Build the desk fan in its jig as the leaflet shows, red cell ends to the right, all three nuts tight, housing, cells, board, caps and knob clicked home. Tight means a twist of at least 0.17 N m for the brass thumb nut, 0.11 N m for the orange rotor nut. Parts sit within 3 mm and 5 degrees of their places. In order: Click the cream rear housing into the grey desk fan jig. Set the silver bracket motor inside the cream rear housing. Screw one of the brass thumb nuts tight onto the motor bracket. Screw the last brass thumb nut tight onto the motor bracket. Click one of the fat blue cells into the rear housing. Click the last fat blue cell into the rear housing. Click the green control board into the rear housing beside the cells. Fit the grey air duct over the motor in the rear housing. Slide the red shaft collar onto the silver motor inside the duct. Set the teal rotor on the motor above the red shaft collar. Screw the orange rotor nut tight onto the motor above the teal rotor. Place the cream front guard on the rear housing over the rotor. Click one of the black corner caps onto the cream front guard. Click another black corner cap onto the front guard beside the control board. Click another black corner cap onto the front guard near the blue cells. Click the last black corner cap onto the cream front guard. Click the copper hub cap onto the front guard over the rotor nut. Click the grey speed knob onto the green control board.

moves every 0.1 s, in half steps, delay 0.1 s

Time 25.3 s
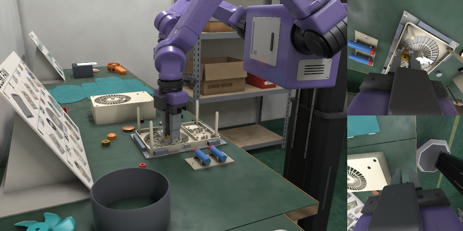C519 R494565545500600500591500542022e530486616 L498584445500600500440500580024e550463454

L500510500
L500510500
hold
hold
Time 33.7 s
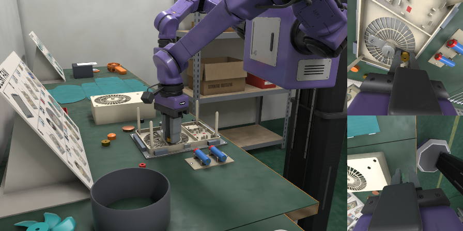C519 R494565544500600500591500542022e530487616 L498586445500600500544500410024e555486402

L500498500500646500500
L500498500500646500500
L500498500500638500500
L500498500500596500500e506528485
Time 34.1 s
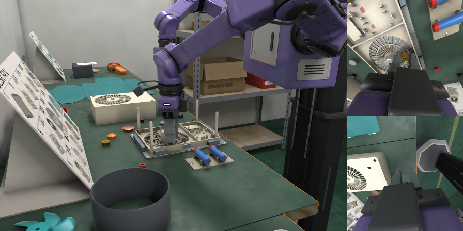C519 R494565544500600500591500542022e530486616 L498586445500600500460500408024e556493397

L500498500500550500500
hold
hold
hold
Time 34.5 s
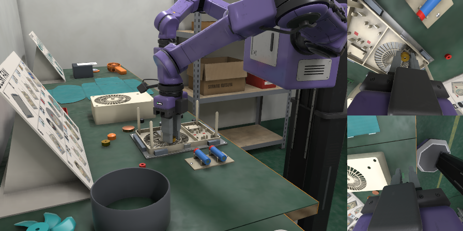C519 R494565544500600500591500542022e530487616 L498586445500600500441500420024e557495396

L500498500500500500510
L500498500500500500507
hold
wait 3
L502500500500492500500
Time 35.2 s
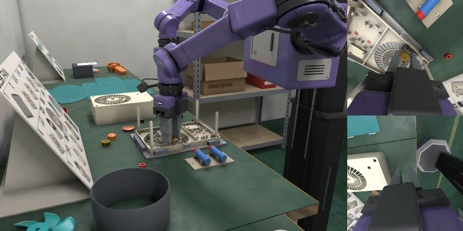C519 R494565545500600500591500542022e530487616 L498585445500600500441500420031e557495396

L502500500500454500500
L500500500500408500500
L500500500500374500500
L500500500500362500500e493466521
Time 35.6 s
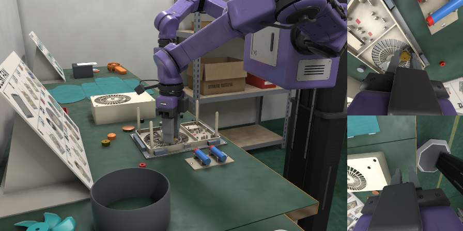C519 R494565544500600500591500542022e530487616 L498586445500600500479500402031e556491398

L500500500500360500500
L500500500500360500500
L500500500500360500500
L500498500500360500500e494460534
